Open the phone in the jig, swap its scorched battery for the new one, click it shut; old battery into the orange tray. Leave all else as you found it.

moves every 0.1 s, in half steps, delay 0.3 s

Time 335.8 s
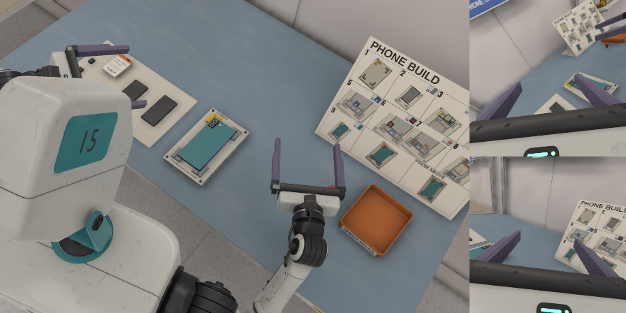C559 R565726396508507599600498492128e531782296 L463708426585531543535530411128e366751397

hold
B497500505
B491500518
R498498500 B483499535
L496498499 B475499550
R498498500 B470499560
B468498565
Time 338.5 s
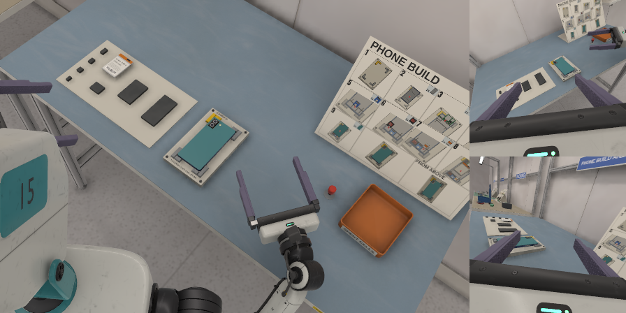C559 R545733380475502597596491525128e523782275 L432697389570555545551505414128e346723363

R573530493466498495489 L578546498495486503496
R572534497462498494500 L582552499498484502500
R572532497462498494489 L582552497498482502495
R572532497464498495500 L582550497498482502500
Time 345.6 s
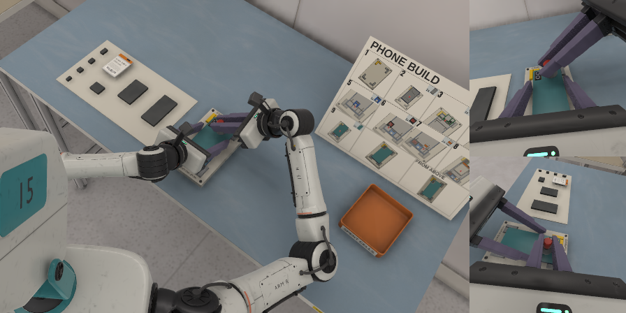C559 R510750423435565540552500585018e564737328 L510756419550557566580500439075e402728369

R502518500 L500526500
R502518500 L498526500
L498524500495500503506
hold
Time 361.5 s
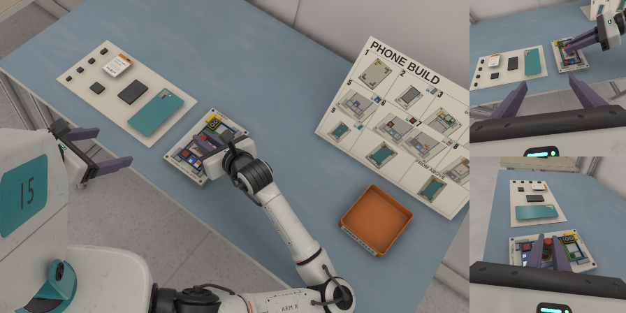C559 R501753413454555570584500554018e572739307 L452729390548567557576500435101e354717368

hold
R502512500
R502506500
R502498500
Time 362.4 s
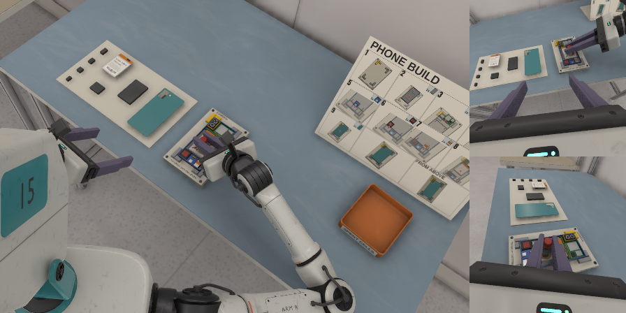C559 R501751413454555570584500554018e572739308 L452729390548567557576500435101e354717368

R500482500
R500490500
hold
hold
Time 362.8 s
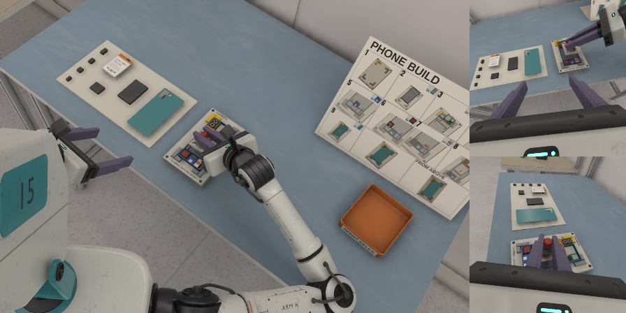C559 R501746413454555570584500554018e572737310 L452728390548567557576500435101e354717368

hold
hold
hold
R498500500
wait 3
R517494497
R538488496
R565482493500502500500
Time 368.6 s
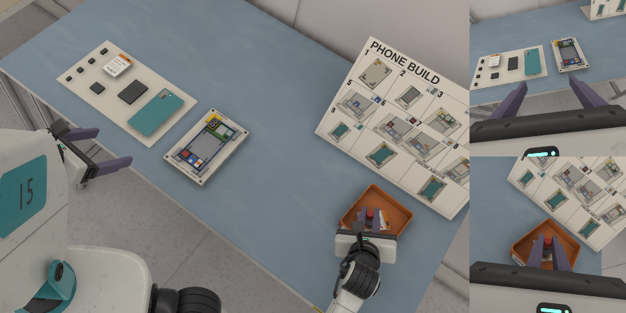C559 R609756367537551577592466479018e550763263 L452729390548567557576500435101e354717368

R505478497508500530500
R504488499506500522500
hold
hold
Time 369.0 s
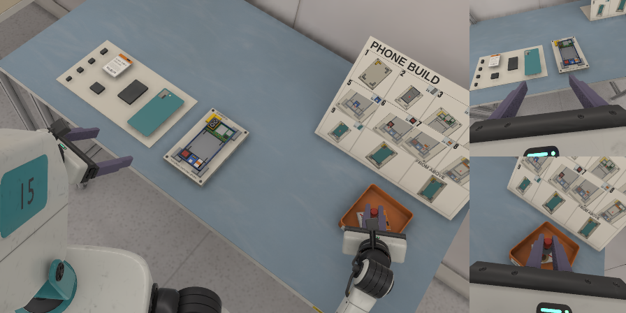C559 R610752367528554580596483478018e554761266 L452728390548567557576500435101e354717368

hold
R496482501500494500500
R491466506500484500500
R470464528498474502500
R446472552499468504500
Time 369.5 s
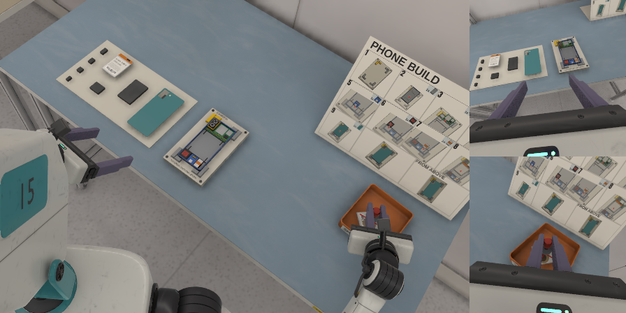C559 R610751367526554580597487478018e556759267 L452728390548567557576500435101e354717368

R430482569499466504500
R420488577499464506500
R418490581499464506500
R418488579499464506500
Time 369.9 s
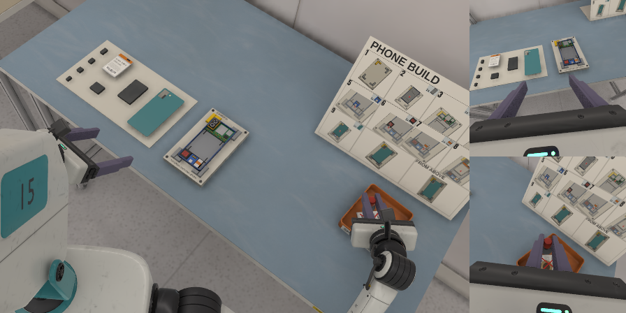C559 R602744375508555583599488498018e563753272 L452728390548567557576500435101e354717368

R417488576500462508500
R417490576500462508500
R415490574501466506500
R414486568501470504500
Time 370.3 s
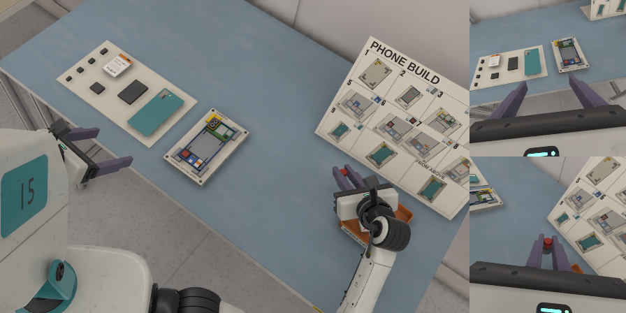C559 R584741392483556581596493526018e571744282 L452728390548567557576500435101e354717368

R419486556501476504500
R425488548501482504500
R427488544501484504500
R429488538500488502500e504470540
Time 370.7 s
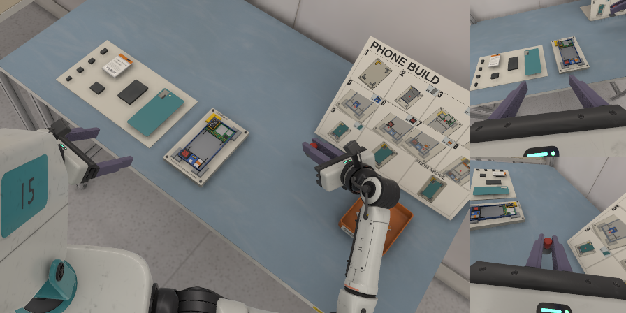C559 R565739407461556573587497549018e577730292 L452728390548567557576500435101e354717368

R427486536502490502500e492516547
R415484537502492502500
R405484535500492502500
R397480532
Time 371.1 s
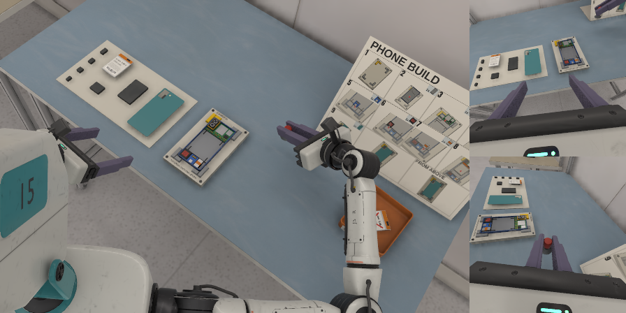C559 R549737416452556568582499558018e578724300 L452728390548567557576500435101e354717368

R396482529
R396482527
R396480527
R396480527
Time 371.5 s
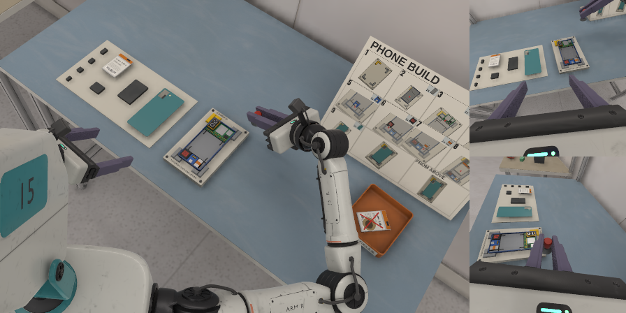C559 R528733423449555566579500562018e574730314 L452728390548567557576500435101e354717368

R398484530
R399490532
R403494535
R406502538
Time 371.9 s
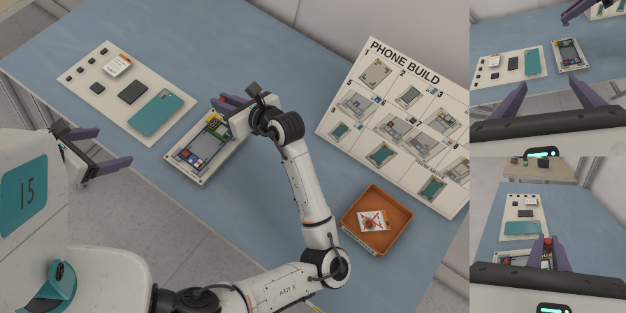C559 R505729429449555566579500562018e566732329 L452728390548567557576500435101e354717368

R409508542502498500500
R412516547
R414524549
R419530553
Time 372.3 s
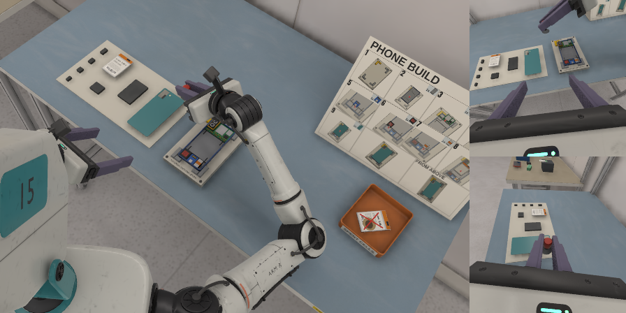C559 R484729437448555565579500562018e554733344 L452728390548567557576500435101e354717368

R423538557500500500500
R424542562
R426546562502498500500
R428548562
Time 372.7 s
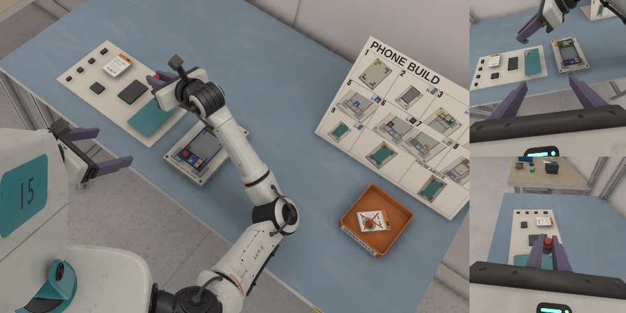C559 R465734448448555565578500562018e539734355 L452728390548567557576500435101e354717368

R432548561
R445538548
R462526533
R484512519
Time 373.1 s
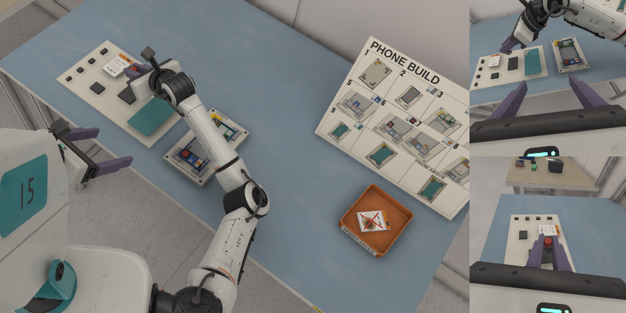C559 R448744462447555564577500564018e522734362 L452728390548567557576500435101e354717368

hold
hold
hold
hold
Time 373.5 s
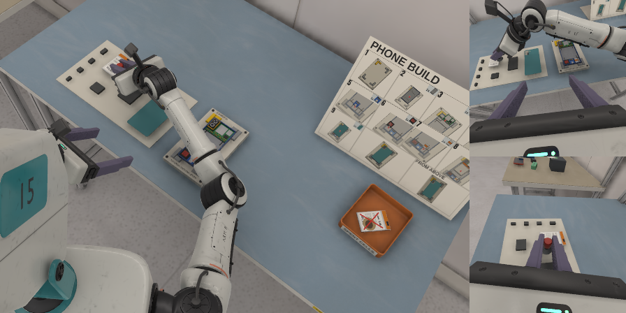C559 R441749468447555565577500563018e515733364 L452728390548567557576500435101e354717368

R500502500
hold
R502502500
hold
hold
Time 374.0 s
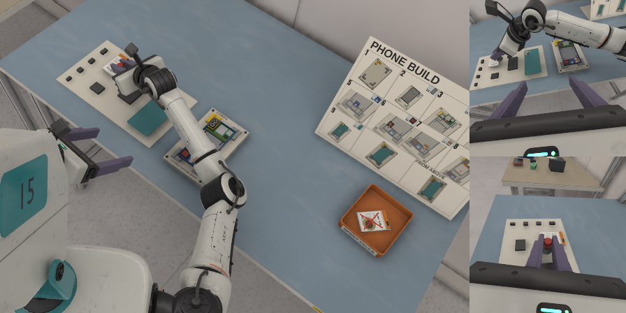C559 R441749468447555565577500563018e516733363 L452728390548567557576500435101e354717368

hold
R492502511
R483502523
R467502538
R462504547500500500500
R470512537
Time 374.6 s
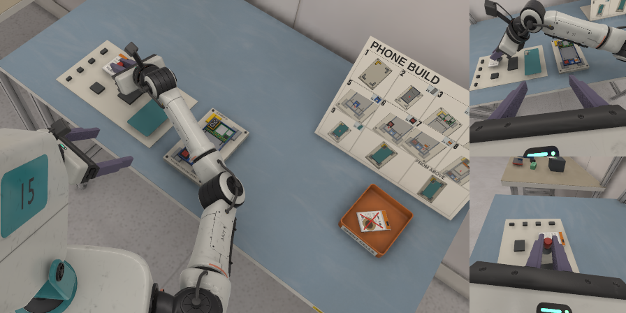C559 R440750471447555565577500563018e513732364 L452728390548567557576500435101e354717368

R484520519
R494524507
R500524502
R500520500
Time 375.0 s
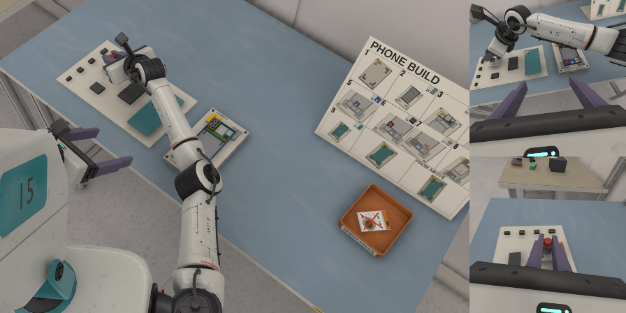C559 R433752478447555564577500564018e500726367 L452728390548567557576500435101e354717368

R500516500
R500514500
hold
R500510500
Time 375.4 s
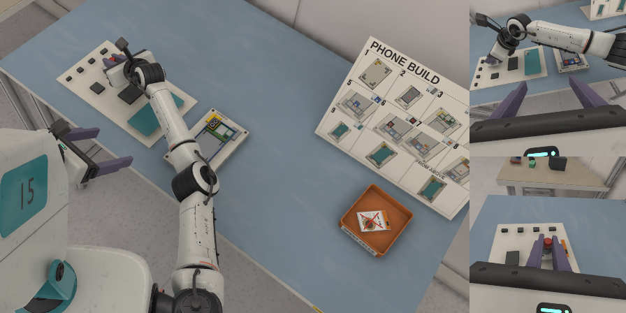C559 R433755478447554565577500563018e500727366 L452728390548567557576500435101e354717368

R500504500
R500494500
R500484500
R500470500
R500466500
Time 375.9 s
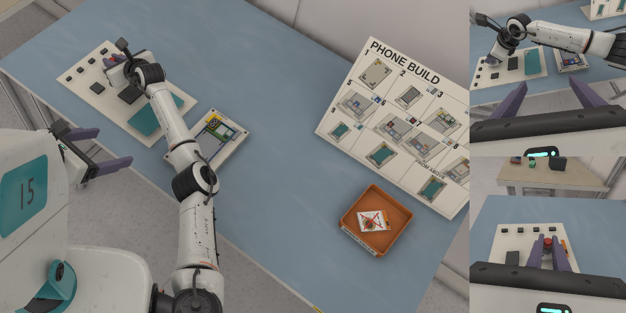C559 R433755478447555565577500563018e500727366 L452729390548567557576500435101e354717368

R500470500
R500476500
R500486500
hold
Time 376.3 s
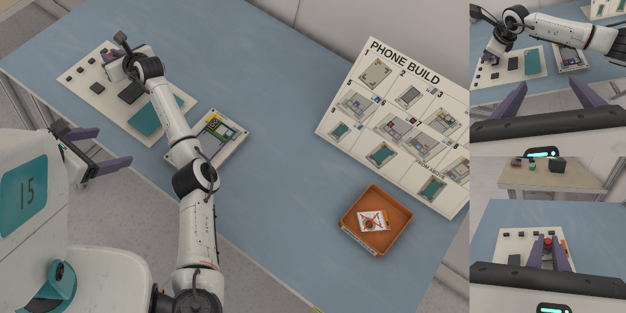C559 R433749478447555565577500563018e500724367 L452728390548567557576500435101e354717368

hold
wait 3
R500498498
hold
hold
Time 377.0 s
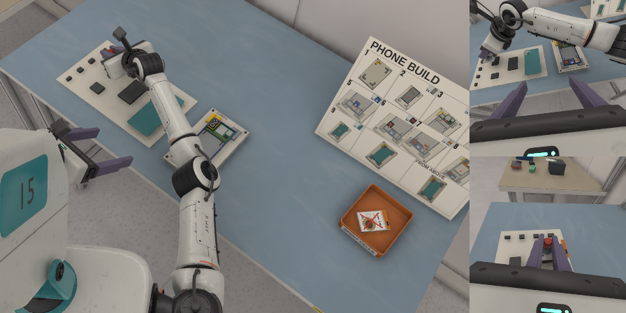C559 R433747478447555565577500563018e500723367 L452728390548567557576500435101e354717368

hold
R513500488
R528500475
R548500455e575550481
R563500435
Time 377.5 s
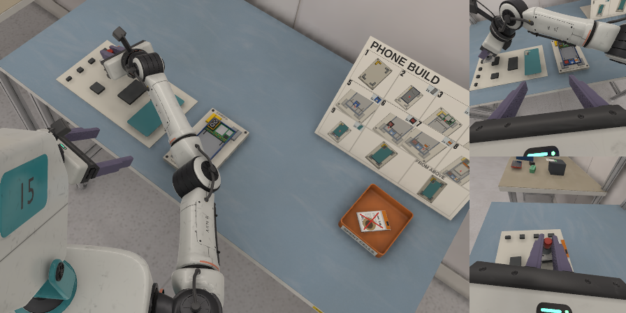C559 R433747478447555565577500563018e502724367 L452728390548567557576500435101e354717368

R571502427
R571502427
R571500427
R571500427498496500500
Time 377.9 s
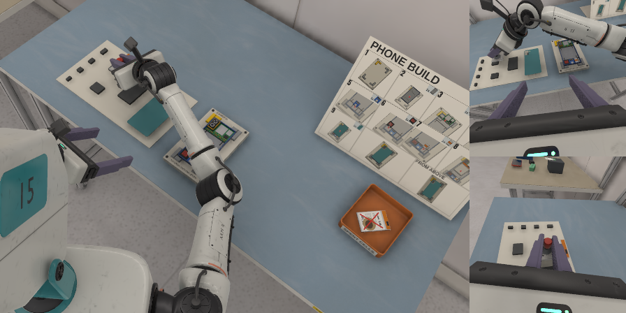C559 R445747467447554566578499563018e522735361 L452728390548567556576500435101e354717368

R571502427
R572500427
R572500427
R572500427
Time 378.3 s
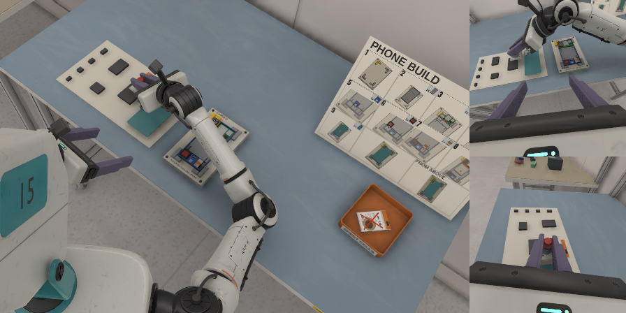C559 R461747451447555565577499564018e541741351 L452728390548567556576500435101e354717368

R571500427
R571500427
R572500429
R572500429500498502500
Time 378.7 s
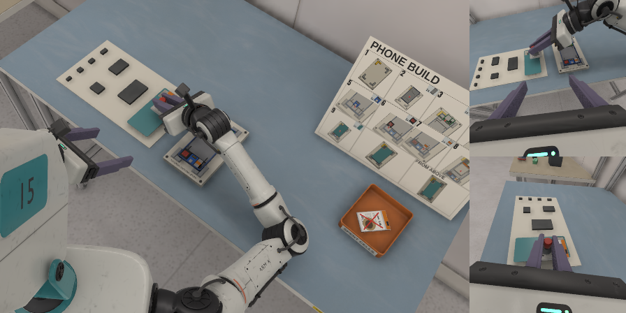C559 R477747435447555565577499564018e557741335 L452728390548567556576500435101e354717368

R570502431
R562506439
R538516463
R517524485
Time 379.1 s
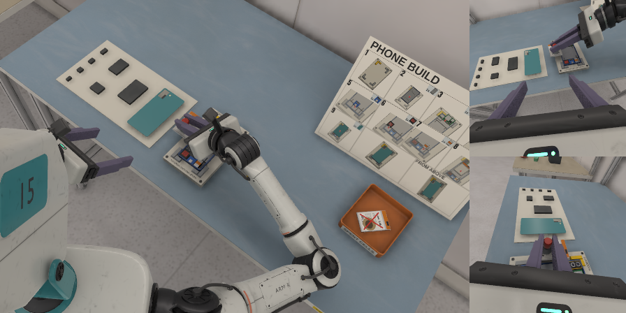C559 R492747419446554564577500564018e571735315 L452728390548567556576500435101e354717368

R505518497
hold
hold
hold
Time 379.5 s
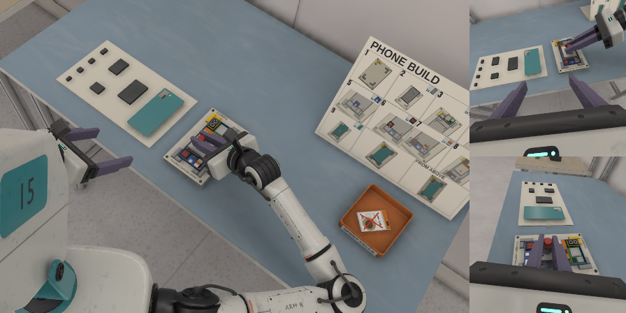C559 R499751412446554564576500565018e575731307 L452729390548567557576500435101e354717368

hold
R502502500500498500500
R502504500
R502506500
R500508500
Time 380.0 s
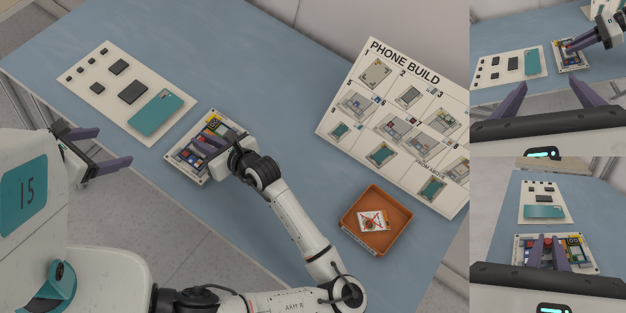C559 R500752412445554564576500565018e575731307 L452728390548567557576500435101e354717368

R500508500
R500508500
R500510498
R500510500498500500500
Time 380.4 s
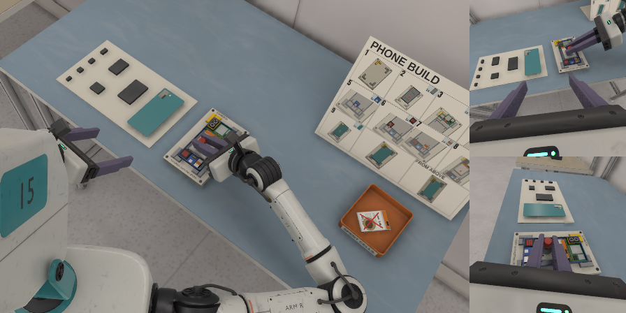C559 R500753412445554564576500565018e575731306 L452728390548567557576500435101e354717368

R500510500
hold
hold
R502510498
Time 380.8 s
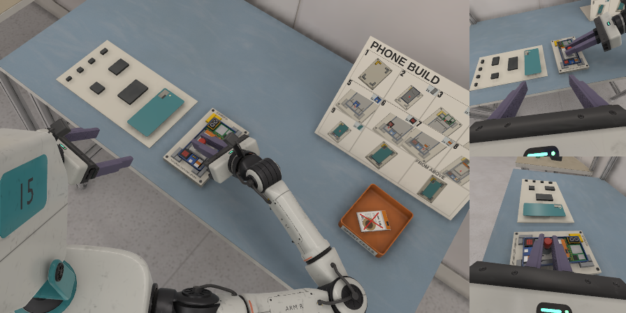C559 R500753412445554564576500565018e575731306 L452728390548567557576500435101e354717368

R503510496
R504510499
R504510501
R501510504
R499510504
R498510502
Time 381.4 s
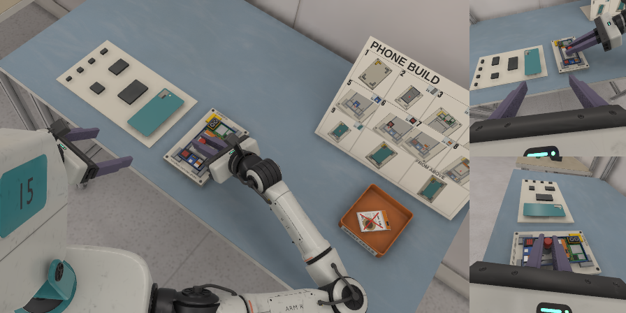C559 R500753412445554564576500565018e576731306 L452728390548567557576500435101e354717368

R496510499
R495510497
R495510495
R499510494
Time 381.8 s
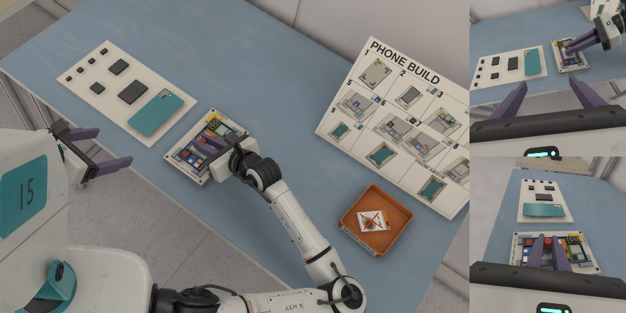C559 R500753412445554564576499565018e575731306 L452728390548567557576500435101e354717368

R501510494
R505510497
hold
R504510501
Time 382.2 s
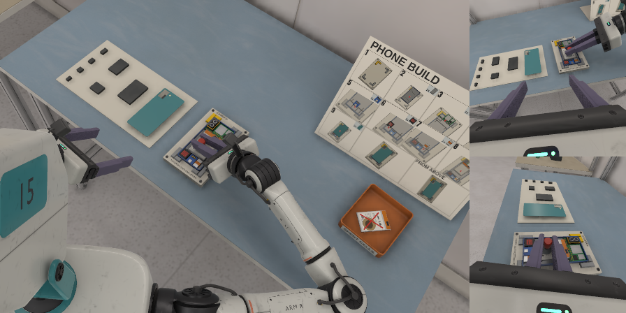C559 R499753412445554564576499565018e576731306 L452728390548567557576500435101e354717368

R502510502
hold
hold
R500506500
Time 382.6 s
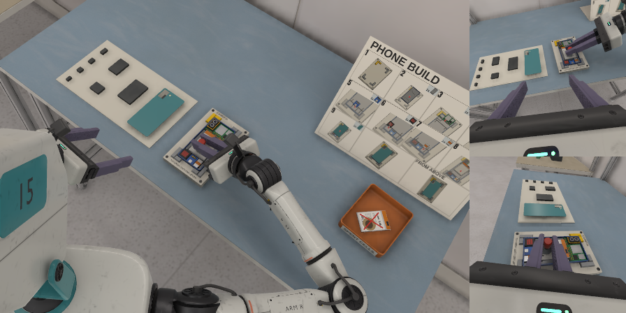C559 R500753412445554564576500565018e575731306 L452728390548567557576500435101e354717368

R500502500
R498500498
hold
hold
R500502500
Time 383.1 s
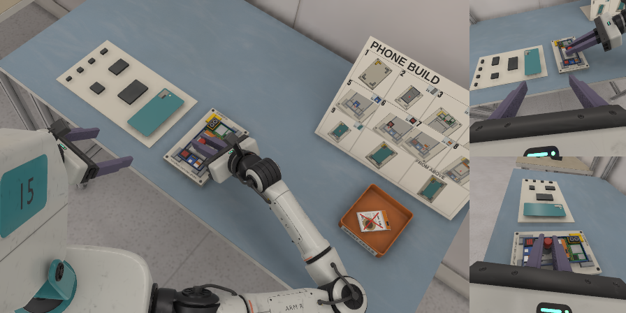C559 R500753412445554564576500565018e575731306 L452729390548567557576500435101e354717368

R500506500
R500508500
hold
hold
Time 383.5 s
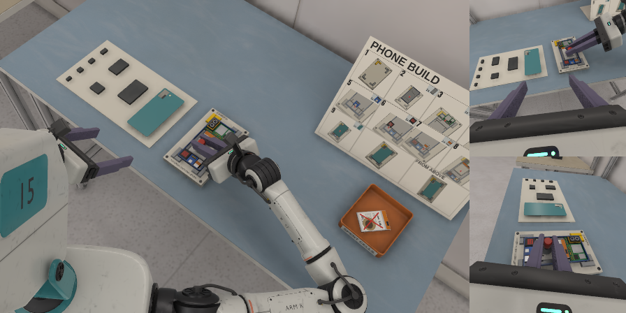C559 R499754411445555564576500565018e575731306 L452728390548567557576500435101e354717368

R502508500493500505500
R502508502490500510500
R504508503482500519500
R505510503476500526500
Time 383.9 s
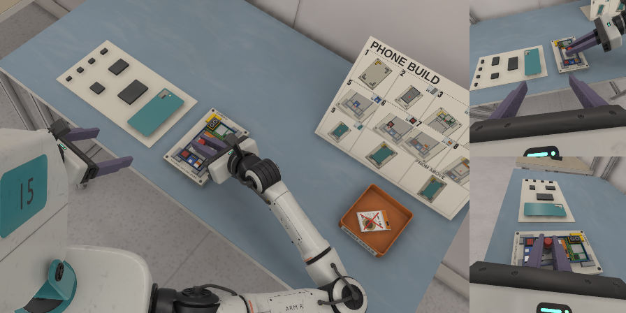C559 R499754411444554563576502565018e575731306 L452728390548567557576500435101e354717368

R505510503471500529500
R505510503472500527500
R502504502482500517500
R500496500
